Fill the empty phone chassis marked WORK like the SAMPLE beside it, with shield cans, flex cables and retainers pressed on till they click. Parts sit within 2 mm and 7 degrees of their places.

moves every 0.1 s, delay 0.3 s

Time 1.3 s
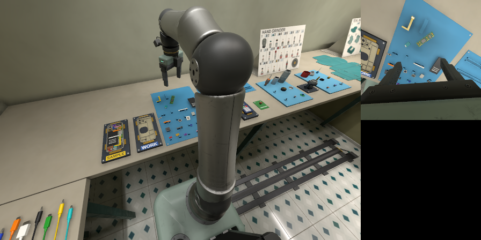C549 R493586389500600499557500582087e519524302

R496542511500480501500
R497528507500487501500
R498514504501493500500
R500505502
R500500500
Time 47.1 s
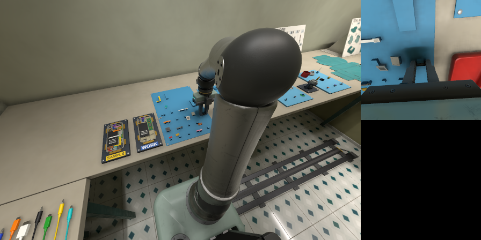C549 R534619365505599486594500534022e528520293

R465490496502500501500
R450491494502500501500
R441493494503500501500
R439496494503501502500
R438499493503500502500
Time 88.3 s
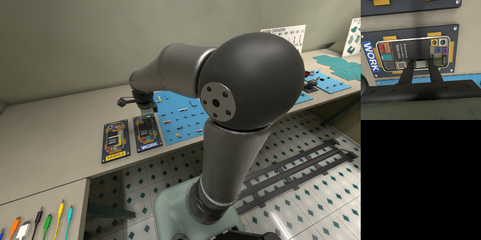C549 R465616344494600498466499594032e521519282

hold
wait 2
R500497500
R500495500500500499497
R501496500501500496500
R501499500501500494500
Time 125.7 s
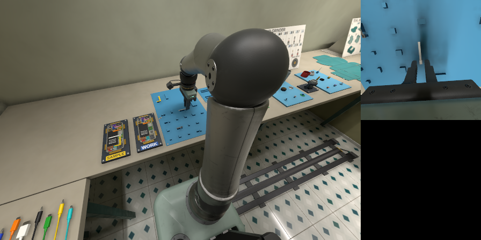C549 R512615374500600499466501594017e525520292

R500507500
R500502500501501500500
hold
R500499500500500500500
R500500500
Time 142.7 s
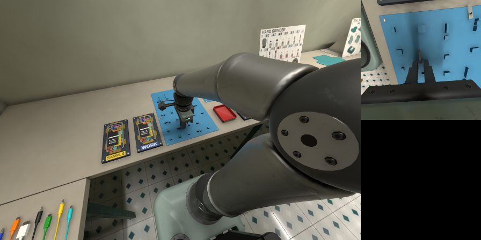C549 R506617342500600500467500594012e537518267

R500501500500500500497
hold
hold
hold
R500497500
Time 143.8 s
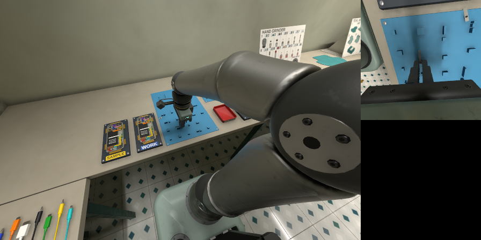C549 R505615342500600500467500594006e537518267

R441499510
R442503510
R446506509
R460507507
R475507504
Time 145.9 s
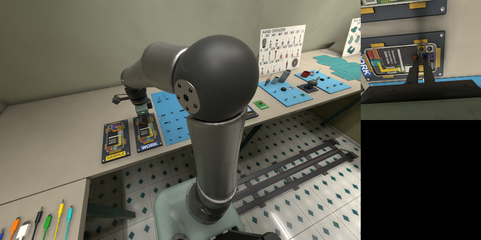C549 R460616350500600500467500594011e513520286

hold
R500499500
R500497500
R498497499
R496499498
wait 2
R499500500500500499490
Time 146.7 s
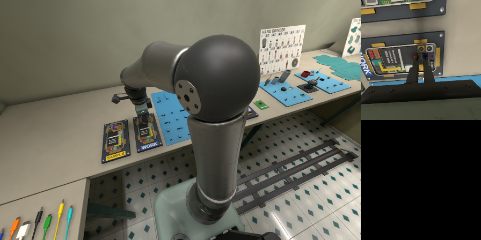C549 R460615349500600500467500594010e514520286

hold
R500501500500500500500
R501503500
R500507500
R500512500
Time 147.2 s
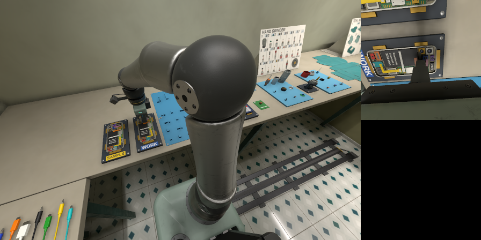C549 R459615349501600500467500594000e513520286

R500517500
R500517500
hold
hold
R500506500
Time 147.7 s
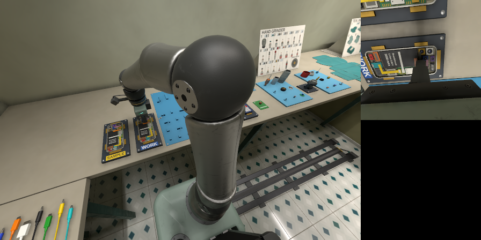C548 R458616350500600501467499594000e512521287

R501496500499500499510
R507491503500498500508
R515490507500494500506
R528494513500489500500
R536499517500485500500
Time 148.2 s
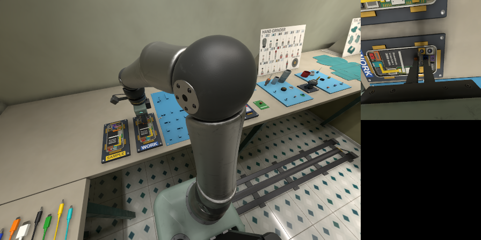C549 R459615349501600500466500594010e513520287

R531505514500487500500
R519510509500492500500
R509507504
hold
hold
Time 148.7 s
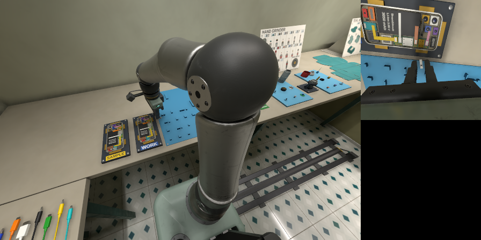C549 R474614356500600500448500585016e518520286

R500500501
R500501501
R500506500
R500511500
R500510500
R499506500
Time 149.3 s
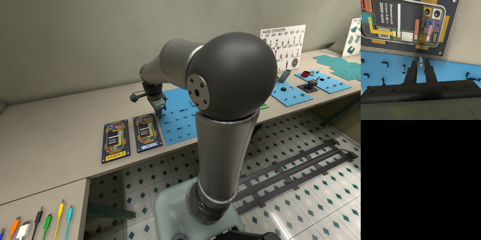C549 R475616357500600500446500584016e518520286

hold
R500501500
R500500500500501500496
R500500500
R500500500500500500497
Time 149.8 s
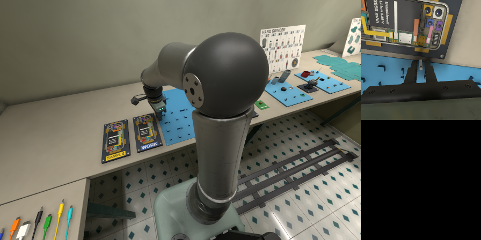C549 R475620357500600500447500584016e516520288

hold
R500500500500500500497
hold
hold
hold
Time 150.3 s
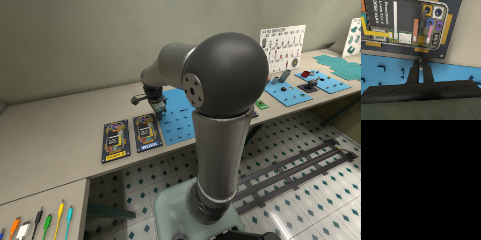C549 R475620357500600500447500585009e516520288

R500493500
R500487499500501500500
R500488498500505500500
R499492496500511501500
R497493493500522501500
R496493489500531501500
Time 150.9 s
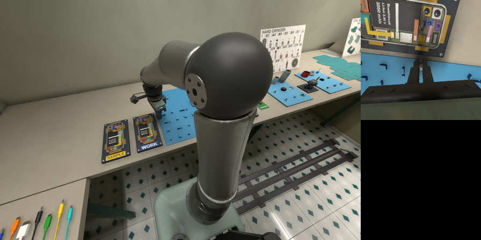C549 R475617357500600500448500585007e517520287

R495495487500536502500
R495496487500538502500
R495496487499538502500
R495497487500538502500
R496498487500538502500
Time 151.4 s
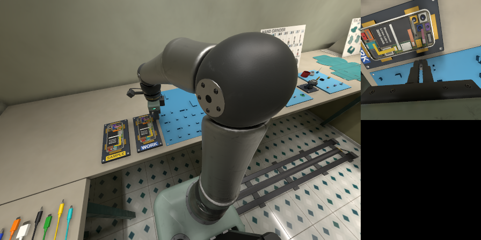C549 R473613352498600500490499600007e521519282

R496499487500538501500
R496499488501538501500
R496499487501538501500
R496499488502539501500
R496500488502539501500
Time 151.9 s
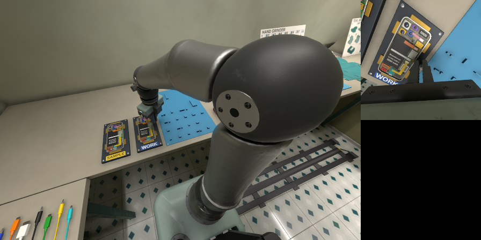C549 R471611345496600503559500581007e525518277

R496500487501538501500
R496500487501538501500
R497501487502539500500
R497502487502539500500
R497502487501538500500
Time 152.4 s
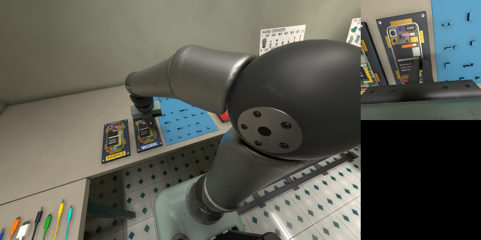C549 R469611339498600508596500528007e528518273

R497502487501539499500
R497502487501539499500
R496502487501538499500
R497503486501537499500
R497504487501535499500
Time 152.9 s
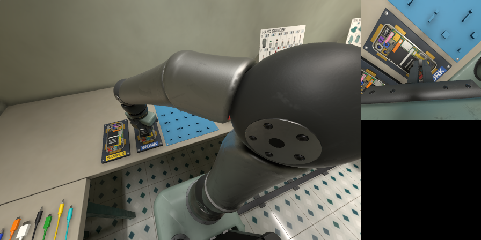C549 R467612331506599510587500450007e527518272

R498504490501526499500
R498504495500516500500
R500503497500507500500
R500501499500502500500
hold
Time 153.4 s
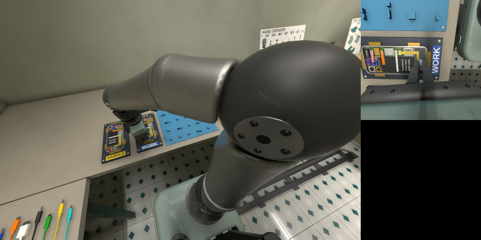C549 R465614324514599506539500408007e525518273

hold
R500501500
R500503500
hold
hold
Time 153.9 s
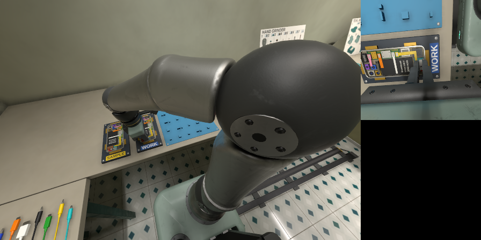C549 R465614323514599505533500406007e524518274

hold
R500500500500500500504
hold
hold
hold
hold
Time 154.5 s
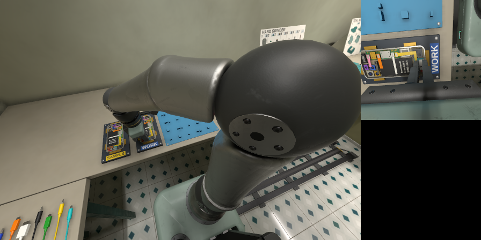C549 R465615323514599505533500406011e524518274

hold
R500497500
R500494500500500500503
R499494500500500501500
R497496500499500503486
R495498500497500507500
R494499500497500509500
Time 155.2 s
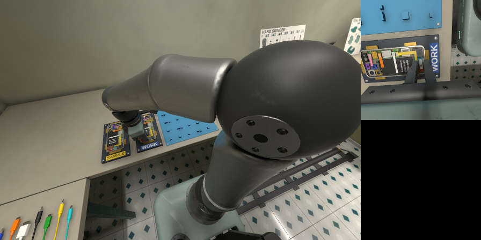C549 R465614323514599505533500406014e525518273

R495501500498500508500
R496502500498500505500
hold
hold
hold
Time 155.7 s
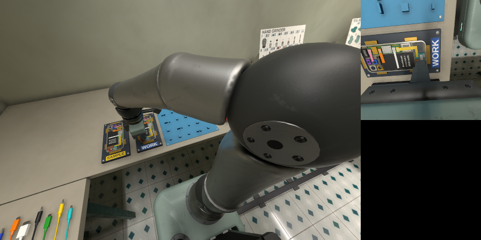C549 R463613323501600501533500406000e527518272

R500503500
R500506500
R500507500
R500506500
hold
R500502500500501500500
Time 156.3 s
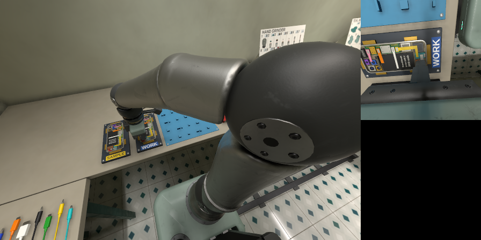C549 R462614323501600500533500406000e526518272

R501502500500503500500
R502502500500505500500
R502502500500504500500
R500500500500502500500
R500498500
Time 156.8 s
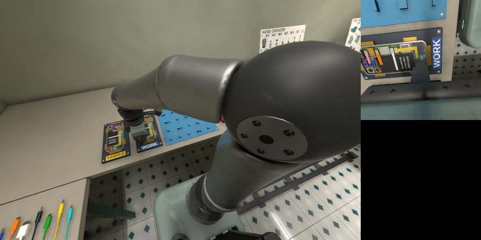C549 R462616323501600500531500405000e526518273

R500495500
hold
R500498500500500500514
R500500500
hold
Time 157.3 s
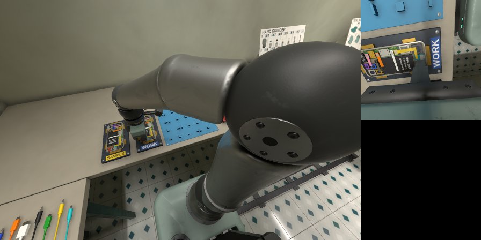C549 R463615323501600500528500404000e527518272

hold
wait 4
R501500500
R503500501500500501486
hold
R501500500500500500500
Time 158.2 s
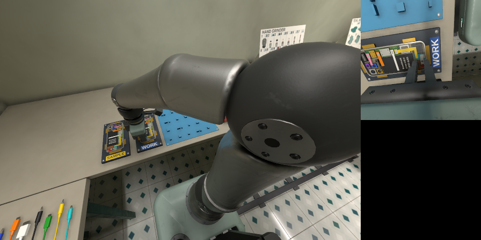C549 R463614323501600500528500404014e527518272

hold
R500501500
R500504500
R500509500
R500513500
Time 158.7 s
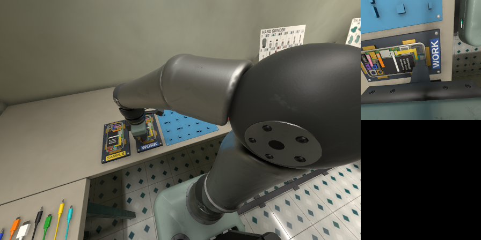C549 R464614323500600500528500404000e527518272

R500516500
R500517500
hold
hold
R500506500
R501496501500500499512
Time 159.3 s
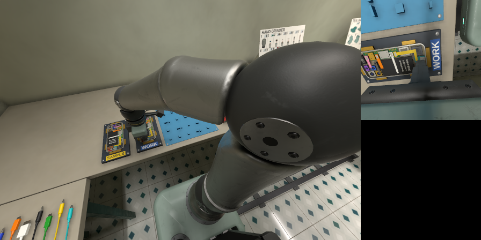C549 R463616324500600501528501404000e526518273

R502490505500500500500
R504485510500500501540
R508478520500500500536
R512470528500500500519
R513467531
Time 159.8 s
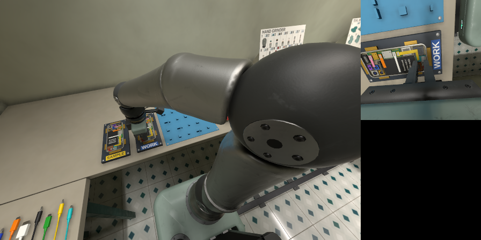C549 R464613325500600500528500404026e527518272

R513468530
R510476523
R506486514
R502494506
R501498502
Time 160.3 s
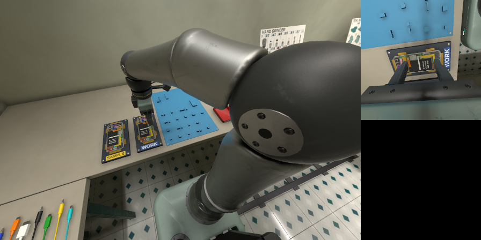C549 R471597340500600500528500404060e528518272

hold
hold
hold
hold
hold
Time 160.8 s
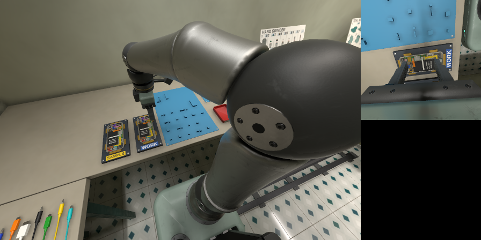C549 R472595342500600500528500404060e527518273

hold
hold
hold
hold
hold
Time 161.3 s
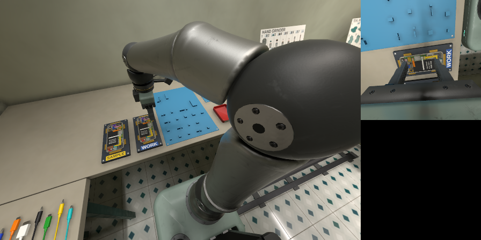C549 R472595342500600500528500404060e527518273

done
